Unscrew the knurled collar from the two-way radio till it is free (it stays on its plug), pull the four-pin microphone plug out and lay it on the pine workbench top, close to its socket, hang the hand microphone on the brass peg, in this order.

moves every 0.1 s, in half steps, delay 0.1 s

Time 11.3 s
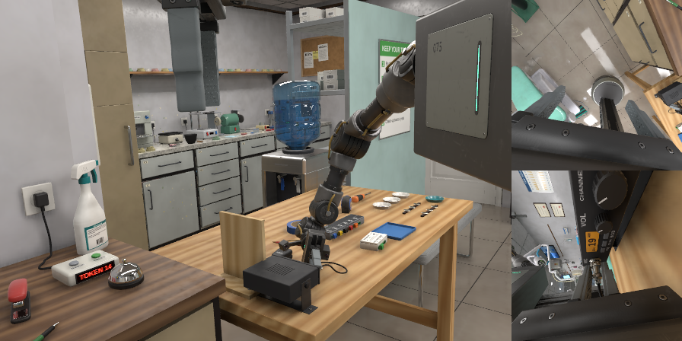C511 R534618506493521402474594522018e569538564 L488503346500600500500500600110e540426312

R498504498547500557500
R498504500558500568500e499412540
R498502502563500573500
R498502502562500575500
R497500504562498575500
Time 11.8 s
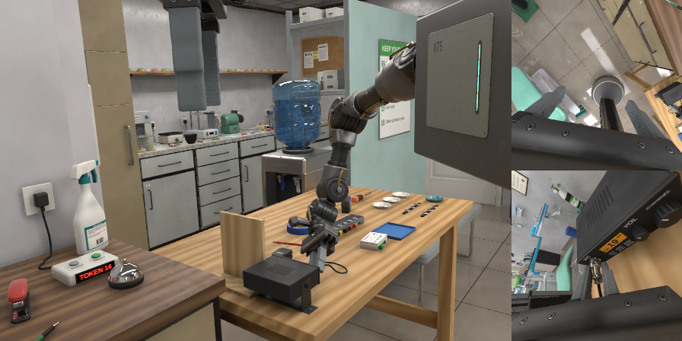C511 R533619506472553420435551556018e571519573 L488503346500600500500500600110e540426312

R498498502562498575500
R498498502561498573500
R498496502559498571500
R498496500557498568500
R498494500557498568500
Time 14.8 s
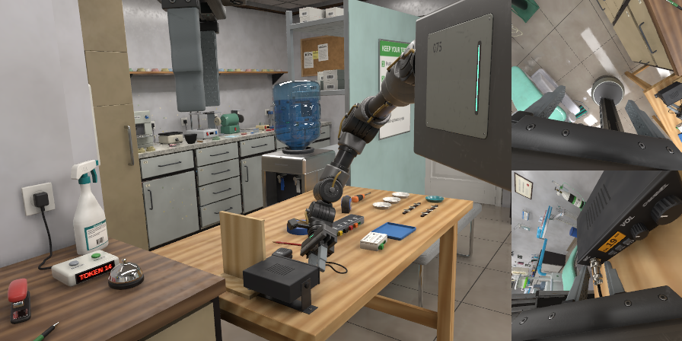C511 R534619506487536407456582538028e577532569 L488503346500600500500500600110e540426312

R498494498451498443471
R498496498471500465500
R500498498488500486500
hold
hold
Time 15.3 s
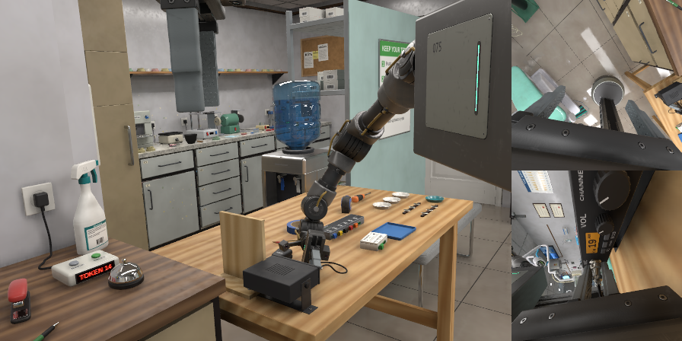C511 R533618505494516401480597517017e571541563 L488503346500600500500500600110e540426312

hold
R502500500502500502500
R500500500513500516500
R500502500529500535500
R500504500546500554500e535436544
R500504502558500566500
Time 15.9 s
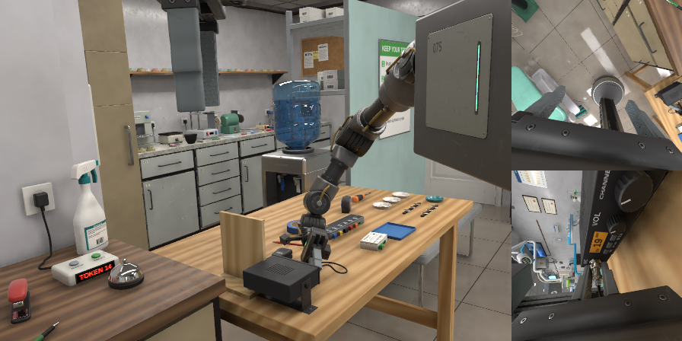C511 R533618505489531406461586533017e576534568 L488503346500600500500500600110e540426312

R500504502563498573500
R500502502562498575500
R500502502562498575500
R500500502562498575500
R498500502561498573500
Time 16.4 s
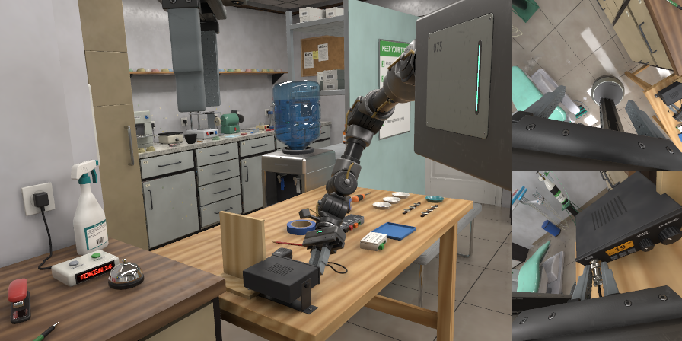C511 R532619506454561436425511565017e586522575 L488503346500600500500500600110e540426312

R498498502561498571500
R498498502559498569500
R498496502557498568500
R498496500557498570500
R498496500561498573500
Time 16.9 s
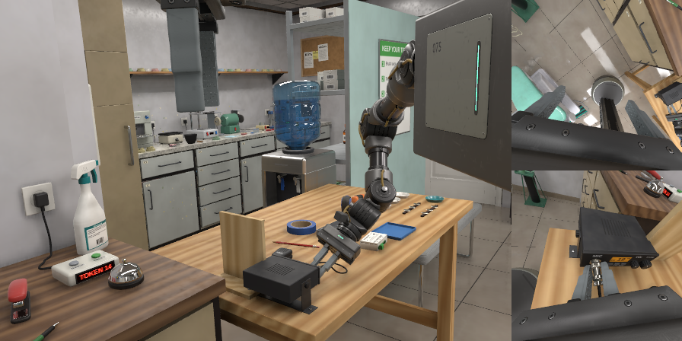C511 R531619507423551462437444554017e595535570 L488503346500600500500500600110e541426312

R500496500563498573500e535602435
R500494500563500571500
R500494498555500562500e540584430
R502496498544500550511e547566437
R505498497526500529500
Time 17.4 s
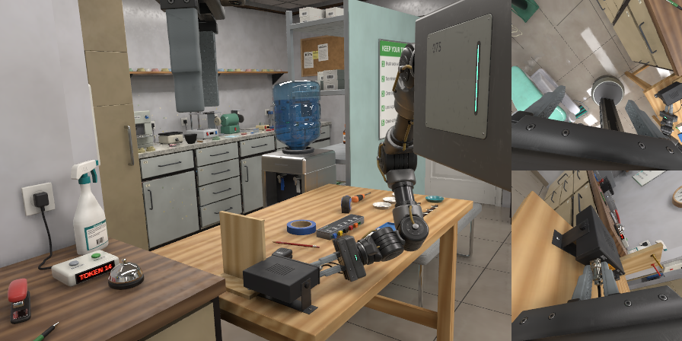C511 R531618508403515479481403516017e605556554 L488503346500600500500500600110e540426312

R505498497512500512500
hold
R498500500496500497500
R498504502483500481500e511476522
R500504502466500460500
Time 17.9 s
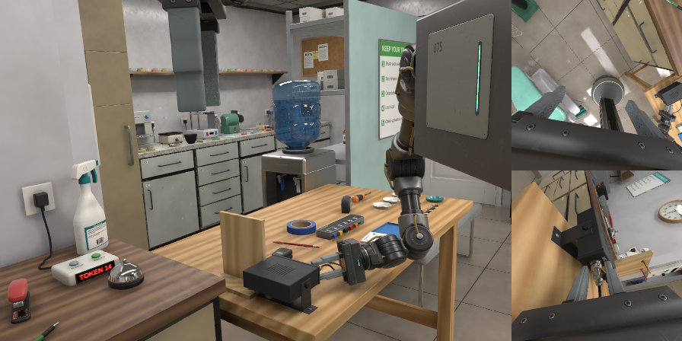C511 R531618507403514479482403515028e607557553 L488503346500600500500500600110e540426312

R502502500447500438500
R502502498436498424500
R503504496432498420500
R503504496431498417500
R505504497433498418500
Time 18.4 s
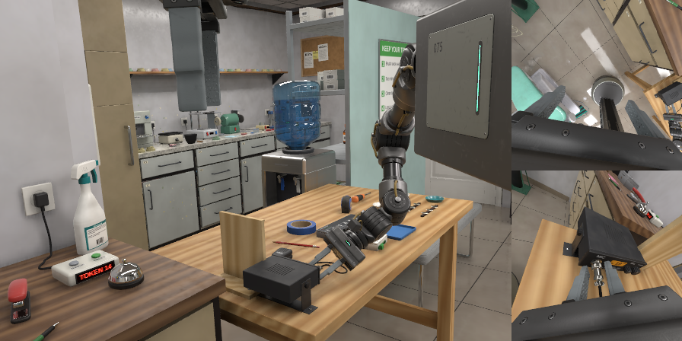C511 R532619506425552460435449556028e598534570 L488503346500600500500500600110e540426312

R504500499434498420500
R506500499433498418500
R506500499429498413500
R504500501428498411500
R502498498426500411500
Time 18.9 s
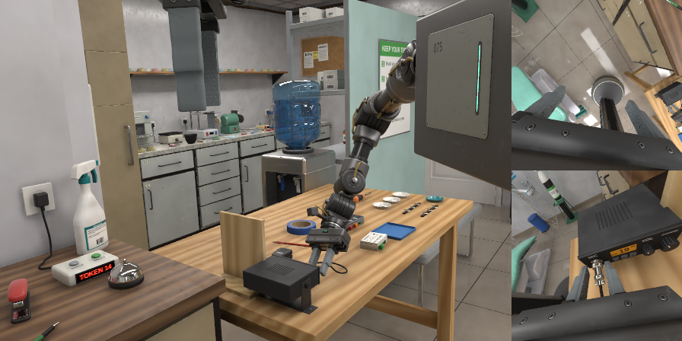C511 R533619506466557425429537560028e588524574 L488503346500600500500500600110e541426312

R502496498427500413500
R503494496429498415500
R500494498437498427500
R496494497449500443471
R496496497471500467500
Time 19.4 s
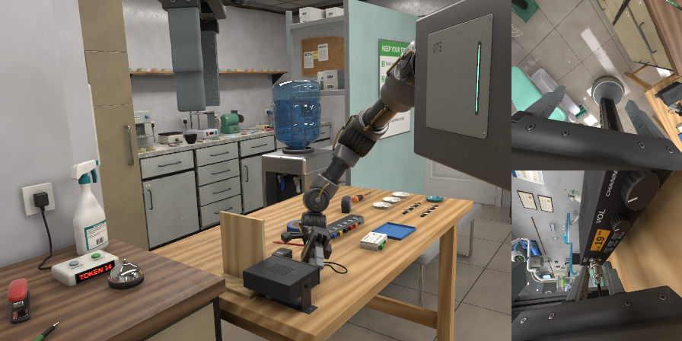C511 R534618506493521402474594522024e574540564 L488503346500600500500500600110e540426312

hold
hold
hold
hold
hold
R498502498513500516500
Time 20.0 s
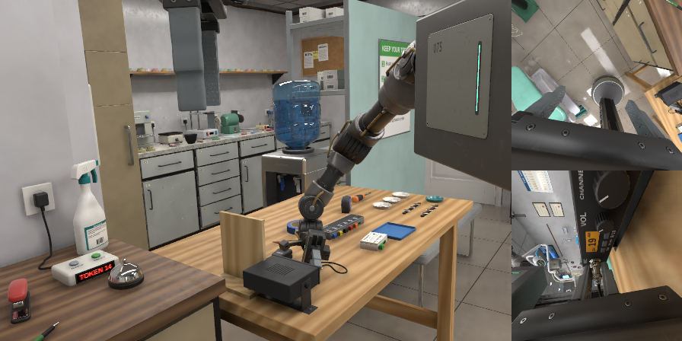C511 R534618506495516401480596517017e571542562 L488503346500600500500500600110e540426312

R498502498529500535500
R498504498545500556500e555442548
R498504500556500568500
R498504500561500573500
R498502502562500575500
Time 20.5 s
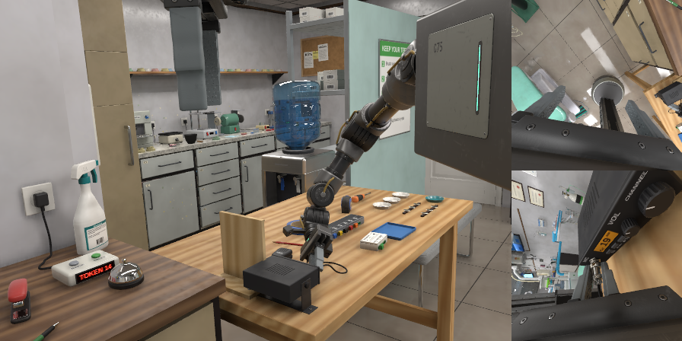C511 R533619506482544412446571546018e583529572 L488503346500600500500500600110e540426312

R498502502562498575500
R496500501562498575500
R496498501561498573500
R496498501559498573500
R496496499557498570500
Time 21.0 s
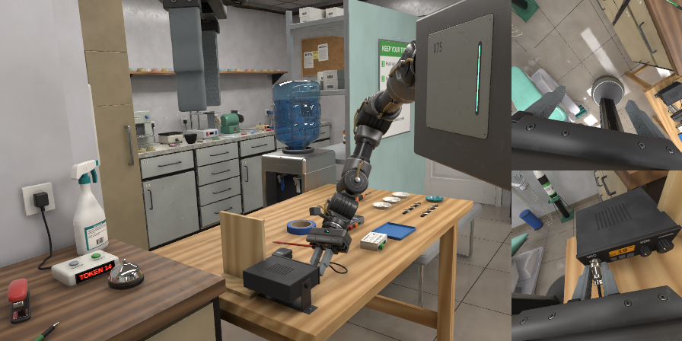C511 R532619507447562443424495565017e593525574 L488503346500600500500500600110e541426312

R498496500557498570500
R498496500559498571500e539578460
R498494498561498573500
R498494498563498573500
R498494498563498573500
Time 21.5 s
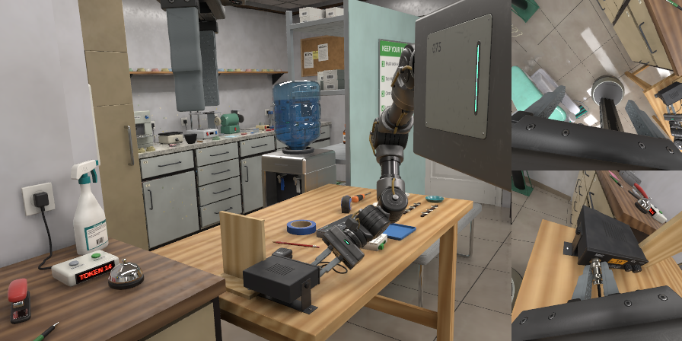C511 R531619508414541470449426544017e604544563 L488503346500600500500500600110e540426312

R501494496554498564500
R503496496544500552511
R503498494525500531500
R503498494
hold
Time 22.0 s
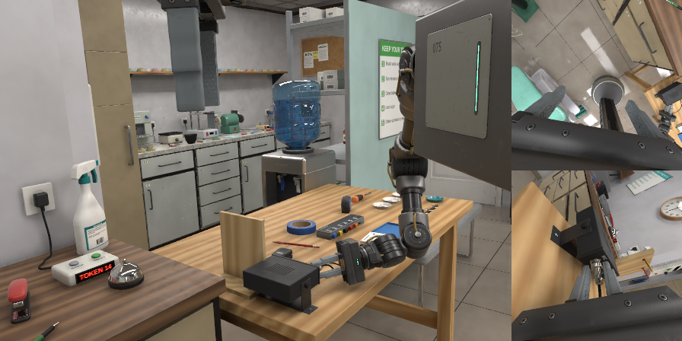C511 R531618507403511479487402512028e610558551 L488503346500600500500500600110e540426312

R500500500499500496500
R500502502485500481500
R500504500466498460500
R500504500447498438500
R502504498436498422500
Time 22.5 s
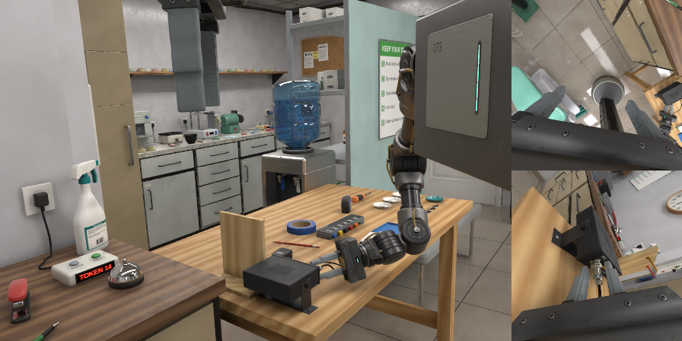C511 R531618507406524476470408526028e607549559 L488503346500600500500500600110e540426312

R505504497431500417500
R505504497433500418500
R505502497433498418500
R504500499432498420500
R506500499431498417500
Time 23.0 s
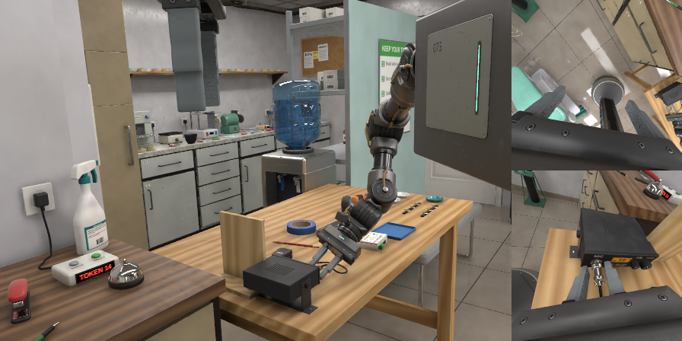C511 R532619506436559451427473562028e594526574 L488503346500600500500500600110e540426312

R507502497429498415500
R504500499427498413500
R504498499428498411500e445536479
R502496498428498411500
R503494496427498415500
